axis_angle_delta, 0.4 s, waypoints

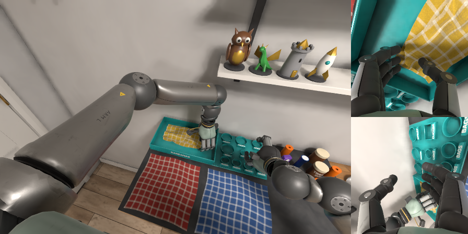R 559 -171 151, 82 8 -57, -58 12 -81, 49, tips 0 -34 145, 23 33 147, 0 33 147, -23 33 147. L 617 34 24, 1 1 -100, 85 52 2, 35, tips 0 27 145, 23 -25 147, 0 -25 147, -23 -25 147. Base. Camera 134 24 651, 69 22 -69, 31 -95 0

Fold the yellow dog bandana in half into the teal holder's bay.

right position: 0.0 0.0 0.0; rotation: 0.97 0.26 -0.01 0.9; gripper: 4.9; thumb: 0.0 0.0 0.0; index: 0.0 0.0 0.0; middle: 0.0 0.0 0.0; ring: 0.0 0.0 0.0
left position: 0.0 0.0 -0.5; rotation: 0.54 -0.59 -0.60 0.8; gripper: 3.5; thumb: 0.0 0.0 0.0; index: 0.0 0.1 0.0; middle: 0.0 -0.1 0.0; ring: 0.0 0.0 -0.1
base: 0.0 0.0 0.0
